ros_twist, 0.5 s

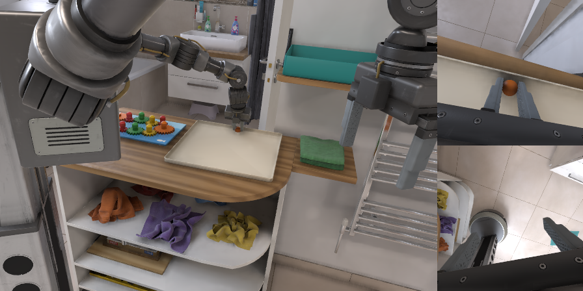R 476 -436 414, 0 0 -100, 0 -100 0, 110. L 652 532 23, 22 38 -90, 87 -50 0, 25. Base. Camera 140 -755 619, 28 85 -45, 96 -28 6

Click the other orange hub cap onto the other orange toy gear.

right_twist: {linear: {x: 0.000, y: 0.000, z: 0.000}, angular: {x: 0.00, y: 0.00, z: 0.00}}
right_gripper: {position: 0.110}
left_twist: {linear: {x: -0.114, y: 0.044, z: 0.100}, angular: {x: -0.01, y: 0.00, z: 0.07}}
left_gripper: {position: 0.012}
cmd_vel: {linear: {x: 0.000, y: 0.000}, angular: {z: 0.000}}
